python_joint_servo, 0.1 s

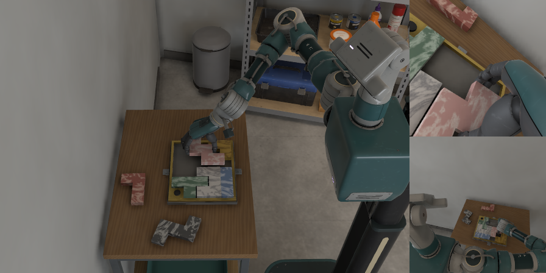R joints 91 78 -121 126 33 -48 73, 450 -264 53, 0 1 -100, 100 0 0, 74, tips 15 3 125, 23 92 125, 6 92 125, -10 43 56, -22 42 51. Torso joints 731. Base. Camera 438 767 1241, 0 -68 -74, -100 1 -1
arm.servo_j([1.596, 1.359, -2.107, 2.197, 0.580, -0.843, 1.280])
arm.gripper.move(0.074)
arm.move_thumb(0.015, 0.003, 0.125)
arm.move_index(0.023, 0.092, 0.125)
arm.move_middle(0.006, 0.092, 0.125)
arm.move_ring(-0.010, 0.043, 0.056)
arm.move_little(-0.022, 0.042, 0.051)
torso.move(0.731)
base.move(0.000, 0.000, 0.000)

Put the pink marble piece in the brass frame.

arm.servo_j([1.591, 1.363, -2.109, 2.183, 0.595, -0.810, 1.265])
arm.gripper.move(0.059)
arm.move_thumb(0.016, 0.022, 0.124)
arm.move_index(0.023, 0.083, 0.126)
arm.move_middle(0.006, 0.083, 0.125)
arm.move_little(-0.021, 0.041, 0.051)
